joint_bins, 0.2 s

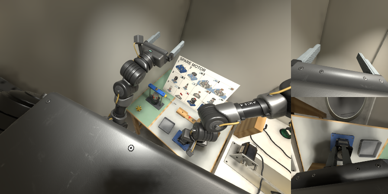R joints 85 9 -130 125 -57 -26 -165, 321 -132 117, 0 0 -100, -8 100 0, 15. L joints 14 -1 -9 140 -13 -52 -162, 544 138 522, 93 -30 20, -32 -95 7, 110. Torso joints 929. Base. Camera 112 31 771, 48 24 -85, 44 -90 0

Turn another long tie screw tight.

128 128 128 128 128 128 128 0 128 128 128 128 128 128 129 255 128 128 128 128
